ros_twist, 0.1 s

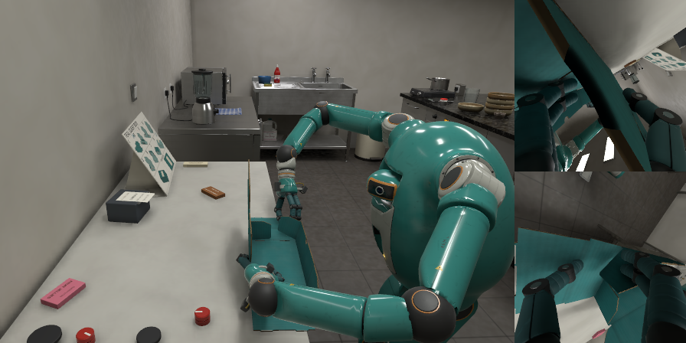R 404 -105 34, -3 54 -84, -51 72 47, 54, tips 0 -33 144, 12 37 147, -12 38 146. L 488 174 45, 9 -93 -35, 83 -13 54, 66, tips 0 42 145, 12 -40 147, -12 -41 146. Base. Camera 469 1003 636, 3 -93 -36, -100 -4 2

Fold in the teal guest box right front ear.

right_twist: {linear: {x: 0.110, y: 0.085, z: 0.047}, angular: {x: 0.08, y: -0.51, z: 0.78}}
right_gripper: {position: 0.073}
right_thumb: {thumb_x: 0.000, thumb_y: -0.010, thumb_z: -0.001}
right_index: {index_x: 0.000, index_y: 0.000, index_z: 0.000}
right_middle: {middle_x: 0.000, middle_y: 0.000, middle_z: 0.000}
left_twist: {linear: {x: 0.000, y: 0.000, z: 0.000}, angular: {x: 0.00, y: 0.00, z: 0.00}}
left_gripper: {position: 0.079}
left_thumb: {thumb_x: 0.000, thumb_y: 0.010, thumb_z: 0.003}
left_index: {index_x: 0.000, index_y: 0.000, index_z: 0.000}
left_middle: {middle_x: 0.000, middle_y: 0.000, middle_z: 0.000}
cmd_vel: {linear: {x: 0.000, y: 0.000}, angular: {z: 0.00}}
